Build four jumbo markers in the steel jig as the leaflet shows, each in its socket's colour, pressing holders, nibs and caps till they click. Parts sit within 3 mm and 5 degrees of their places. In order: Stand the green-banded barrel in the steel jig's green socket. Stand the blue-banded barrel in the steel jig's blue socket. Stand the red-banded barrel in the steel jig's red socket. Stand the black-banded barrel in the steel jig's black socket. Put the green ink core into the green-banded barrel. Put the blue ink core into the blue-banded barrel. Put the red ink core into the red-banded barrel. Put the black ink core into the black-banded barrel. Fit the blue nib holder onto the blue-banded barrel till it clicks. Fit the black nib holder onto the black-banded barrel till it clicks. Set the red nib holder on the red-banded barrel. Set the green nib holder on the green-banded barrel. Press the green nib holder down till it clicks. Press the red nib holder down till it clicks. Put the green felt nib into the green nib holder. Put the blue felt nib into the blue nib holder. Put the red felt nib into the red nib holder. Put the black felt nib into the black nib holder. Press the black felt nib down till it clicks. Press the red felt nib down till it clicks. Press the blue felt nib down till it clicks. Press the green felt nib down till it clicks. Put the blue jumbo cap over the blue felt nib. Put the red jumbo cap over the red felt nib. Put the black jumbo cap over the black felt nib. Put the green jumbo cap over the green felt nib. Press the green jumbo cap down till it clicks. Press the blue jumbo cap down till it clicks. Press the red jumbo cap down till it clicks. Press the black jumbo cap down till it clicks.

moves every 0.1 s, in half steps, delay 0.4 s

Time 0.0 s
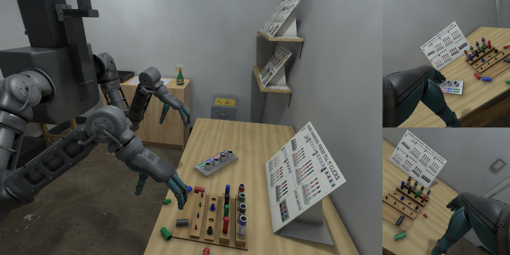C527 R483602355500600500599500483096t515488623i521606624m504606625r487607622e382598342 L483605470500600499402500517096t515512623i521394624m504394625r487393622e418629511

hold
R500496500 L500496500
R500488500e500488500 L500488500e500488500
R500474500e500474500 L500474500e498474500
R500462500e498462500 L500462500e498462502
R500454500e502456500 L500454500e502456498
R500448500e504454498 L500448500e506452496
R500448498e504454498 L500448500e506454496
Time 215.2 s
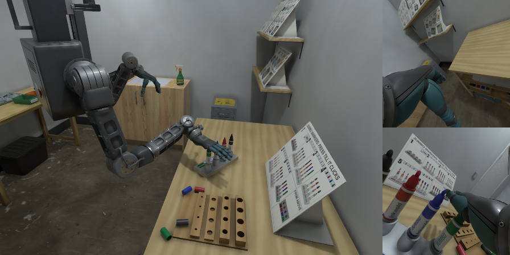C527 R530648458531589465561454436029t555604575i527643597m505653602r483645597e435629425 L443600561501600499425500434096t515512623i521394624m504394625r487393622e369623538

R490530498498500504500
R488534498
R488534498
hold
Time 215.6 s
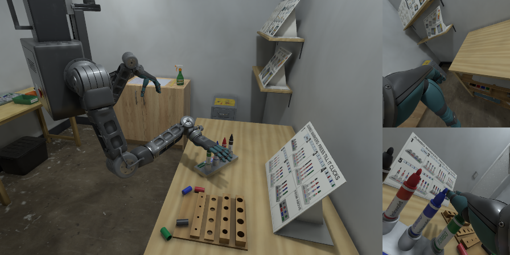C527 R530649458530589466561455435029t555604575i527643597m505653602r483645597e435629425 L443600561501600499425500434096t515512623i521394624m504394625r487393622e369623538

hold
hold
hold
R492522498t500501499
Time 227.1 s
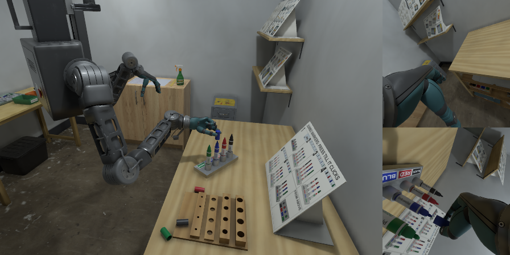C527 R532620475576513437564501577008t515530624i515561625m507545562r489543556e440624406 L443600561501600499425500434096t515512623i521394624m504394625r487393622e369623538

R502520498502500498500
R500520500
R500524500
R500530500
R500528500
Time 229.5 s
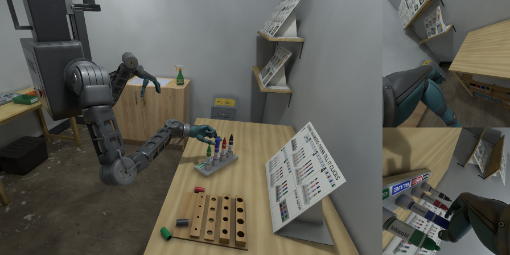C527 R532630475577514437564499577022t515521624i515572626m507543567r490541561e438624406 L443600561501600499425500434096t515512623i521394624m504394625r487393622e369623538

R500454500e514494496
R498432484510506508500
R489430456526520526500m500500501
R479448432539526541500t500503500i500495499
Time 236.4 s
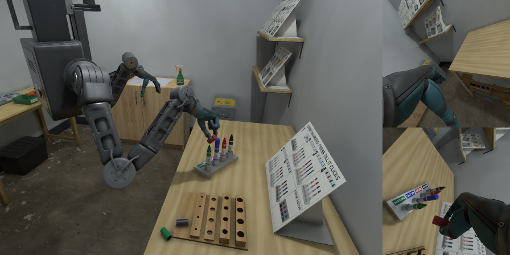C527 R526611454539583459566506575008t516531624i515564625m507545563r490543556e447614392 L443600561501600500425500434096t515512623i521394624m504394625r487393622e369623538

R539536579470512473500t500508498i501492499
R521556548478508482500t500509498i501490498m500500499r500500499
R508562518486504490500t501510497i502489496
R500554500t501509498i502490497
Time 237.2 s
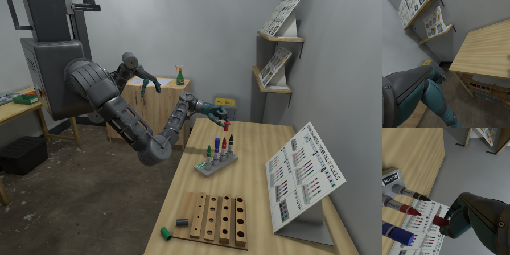C527 R542614484555534424581499558007t516532624i515563625m507545563r490543556e468613423 L443600561501600500425500434096t515512623i521394624m504394625r487393622e369623538

hold
hold
R498508500
R498516500498500500500
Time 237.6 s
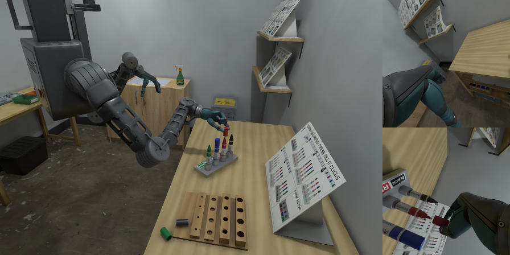C527 R542619484555533424581499558008t516532624i515564626m507545564r490543557e466614422 L443600561501600499425500434096t515512623i521394624m504394625r487393622e369623538

R498520500
R500520500
R500526500
R500530500
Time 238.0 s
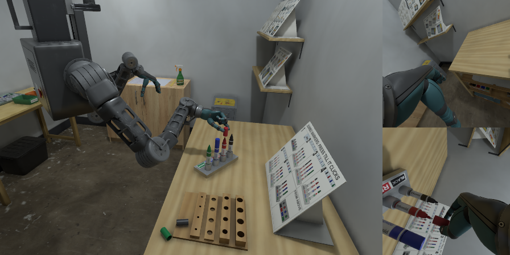C527 R542619484555533424581499558008t516532624i515564626m507545565r490543557e466614422 L443600561501600499425500434096t515512623i521394624m504394625r487393622e369623538

R500528500
R500522500
R500516500
R500510500
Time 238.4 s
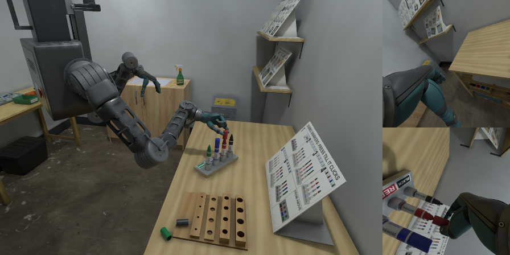C527 R541625484555532423581499558008t516532624i515564626m507545565r490543557e465615422 L443600561501600499425500434096t515512623i521394624m504394625r487393622e369623538

R500506500
hold
hold
hold
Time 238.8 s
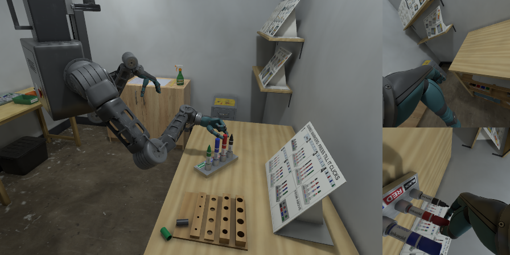C527 R541628484555533423581499558008t516532624i515564626m507545565r490543557e464616422 L443600561501600499425500434096t515512623i521394624m504394625r487393622e369623538

Ri501492498r500500501
Rt502507498i501491497m500500499r499500500
Rt502508498i502490497r500500499
Rt502510498i502489497m500500498
Rt501509498i501492498m500500499
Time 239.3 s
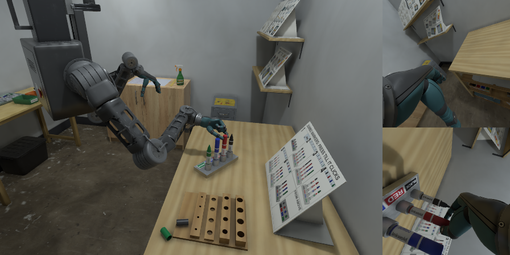C527 R542629484555533423581499558008t515532624i515564626m507545565r490543557e464616422 L443600561501600499425500434096t515512623i521394624m504394625r487393622e369623538

Rt500503499i500497499m500500501
Rt500499500i500501500m500500501r500500501
Rt500496500i500503500
Rt500496500i500504500
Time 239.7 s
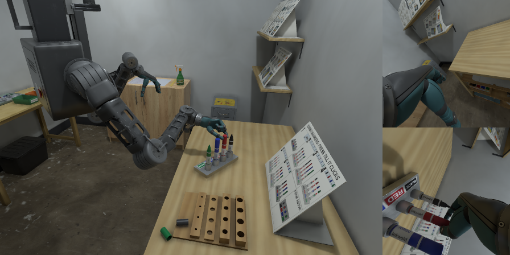C527 R542629484555533423581499558008t515531624i516563625m507545563r490543557e464616422 L443600561501600499425500434096t515512623i521394624m504394625r487393622e369623538

hold
R500498500t500497500m500499504r500499503
Rm499499507r500499505
R500494500t500495500i500503500m499499507r500499505
R500470500502502500500i500503500m500500502r500499505
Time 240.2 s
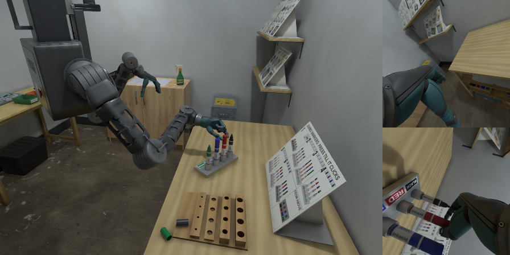C527 R541629484555533423581499558014t515527624i515567625m507545564r490543557e464616422 L443600561501600499425500434096t515512623i521394624m504394625r487393622e369623538

R498444494504506502500m500500502
R483442462512520508500m500500502r500499502e508492494
R465458429522534512500
R456484407532546515500m500500502r500500501
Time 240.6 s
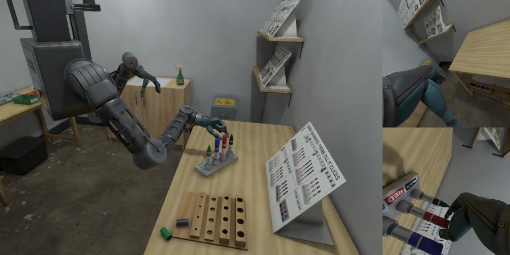C527 R541628484555533423581499558018t515524624i515570625m506543571r490541563e464616422 L443600561501600499425500434096t515512623i521394624m504394625r487393622e369623538

R452506401536552515500e456528487
R452518401540554513500e428546507
R454524403542556509500e405556530
R454526403544558503500e397554550
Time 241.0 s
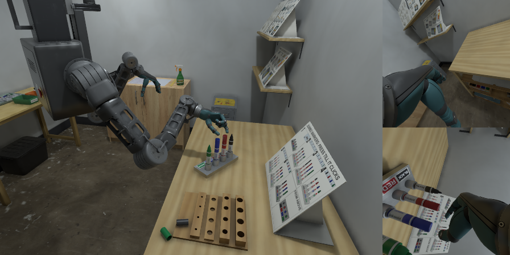C527 R536618474540545420590499544021t515522624i515572625m506543573r490540565e464615420 L443600561501600499425500434096t515512623i521394624m504394625r487393622e369623538

R456526405542560499500e407542548
R456526405542560495500e430524519
R456524407540558491500e442514499
R456524407538558485500e438514499
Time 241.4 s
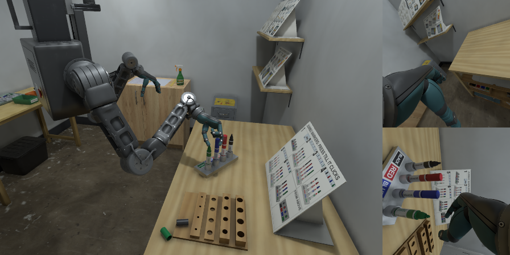C527 R526623454505570429600500506021t515522624i515572625m506543574r490540566e451623421 L443600561501600499425500434096t515512623i521394624m504394625r487393622e369623538

R454524409538558481500e430514509
R452524411536556477500e424510513
R450524409534556475500e420506513
R448526407531556471500e416500487
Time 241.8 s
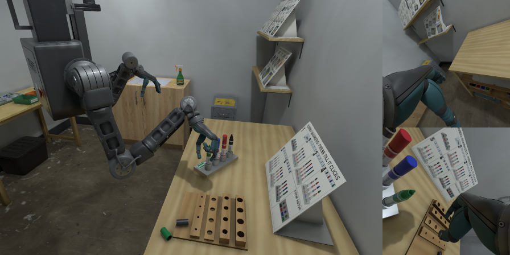C527 R516628435484589457594500465021t515522624i515572625m506543574r490540566e435629425 L443600561501600499425500434096t515512623i521394624m504394625r487393622e369623538

R446528405527556468500e409492456
R444530403523556464500e397482444
R442534403519554462500e387472448
R444542409515550464500e385462452
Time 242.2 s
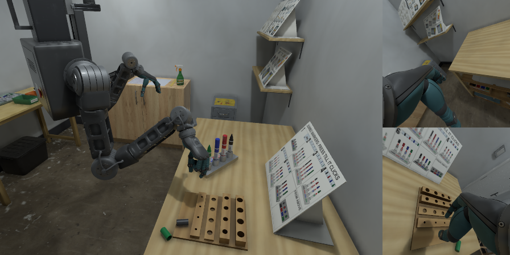C527 R506634418488599489571501430021t515522624i515572625m506543574r490540566e419632428 L443600561501600499425500434096t515512623i521394624m504394625r487393622e369623538

R447550419511546466500e393454456
R463556439506538472500e417456463
R475556462504528480500e442464471
R488546484502516488500e468476477
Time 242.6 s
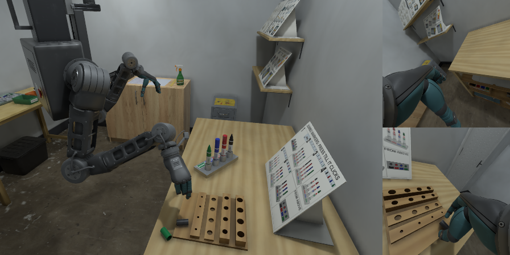C527 R496641398513599506538501408021t515522624i515572625m506543574r490540566e398628418 L443600561501600499425500434096t515512623i521394624m504394625r487393622e369623538

R496534496500506494500e486488484
R500518500e496496492
Re500498498
hold
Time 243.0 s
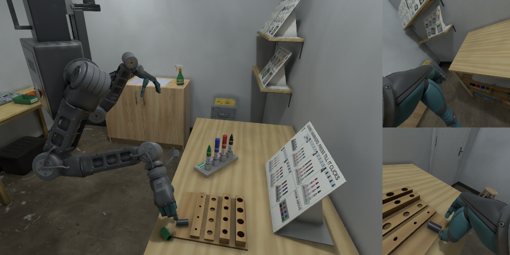C527 R489652387531595505514501401021t515522624i515572625m506543574r490540566e380620410 L443600561501600499425500434096t515512623i521394624m504394625r487393622e369623538

hold
hold
R506508500500502500500e508502492
R512516498500504500500e514502484
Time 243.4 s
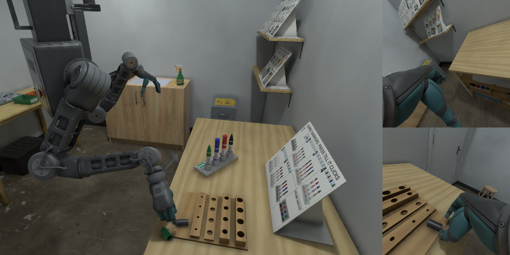C527 R489656387533594505513501401021t515522624i515572625m506543574r490540566e378618408 L443600561501600499425500434096t515512623i521394624m504394625r487393622e369623538

R514520498500504500500e514500480
R510520500e512498480
R508522500e510498480
R510520500e510496478
R510516500e510494478
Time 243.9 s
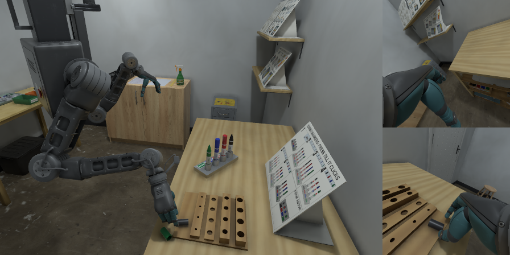C527 R491658387533594504511501401021t515522624i515572625m506543574r490540566e381618405 L443600561501600499425500434096t515512623i521394624m504394625r487393622e369623538

R506510500t501505500i500495500e506494480
R502506500e502496488
Rt500504500i500495500e500498494
Rt500504500i500495500
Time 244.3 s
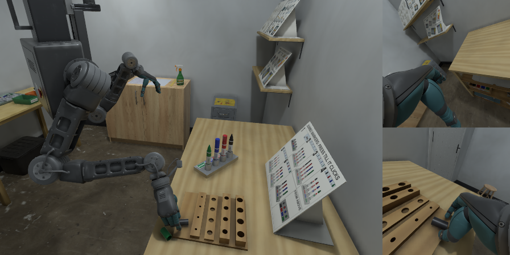C527 R492662387533594504511501401021t515522624i515572625m506543574r490540566e382618402 L443600561501600499425500434096t515512623i521394624m504394625r487393622e369623538

Ri500495500
Rt500504500i500495500
Rt500504500i501495500
Rt500502499i500497499
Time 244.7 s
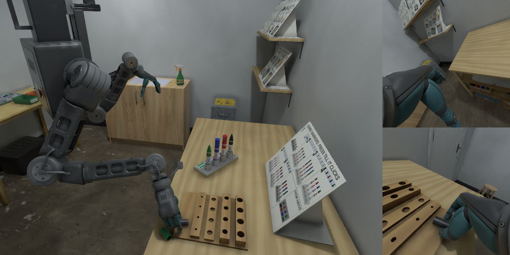C527 R493663387533594504511501401013t515527624i515567625m506543574r490540566e383617399 L443600561501600499425500434096t515512623i521394624m504394625r487393622e369623538

Rt500507498i501492497m500501498r500500498
Rt501513496i502487495m500500497r500500497
R500496500t501514496i502487496m500500497r500500497
R500470500500502500500t502515496m500500497r500500497e506492480
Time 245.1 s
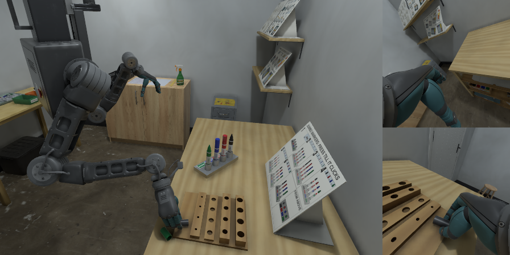C527 R493663387533594504511501401009t515529625i516563626m506543574r490540566e383617399 L443600561501600499425500434096t515512623i521394624m504394625r487393622e369623538

R504442504500506504500m500500497r500500497e520498476
R520424526500518514500t502514496m500500497r500500497e570526493
R535424551500528522500m500500497r500500497e620548512
R537442557502524520500e622544518
